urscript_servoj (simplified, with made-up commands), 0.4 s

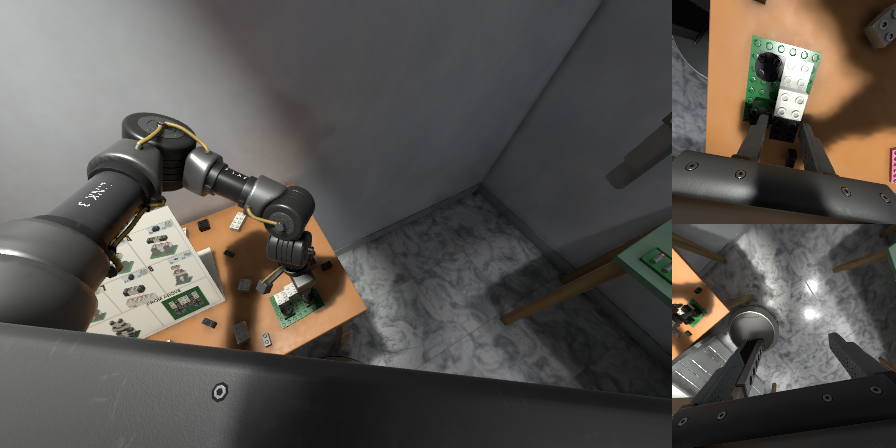R joints 159 47 -128 126 -81 44 147, 370 -350 522, 0 0 -100, 18 -98 0, 110. L joints 76 15 -116 114 -68 -24 133, 364 123 67, 0 0 -100, 81 58 0, 40. Torso joints 835. Camera 120 7 738, 55 6 -83, 10 -99 0
right: servoj([2.7737, 0.8262, -2.2293, 2.2016, -1.4103, 0.7737, 2.5646])
right: rq_move(0)
left: servoj([1.3296, 0.2646, -2.0174, 1.9906, -1.1902, -0.4201, 2.3232])
left: rq_move(161)
set_torso([0.835])

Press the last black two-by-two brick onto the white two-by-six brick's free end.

right: servoj([2.7721, 0.8237, -2.2278, 2.2020, -1.4084, 0.7740, 2.5680])
left: servoj([1.4495, 0.3529, -1.9486, 2.0905, -1.2562, -0.3085, 2.4772])
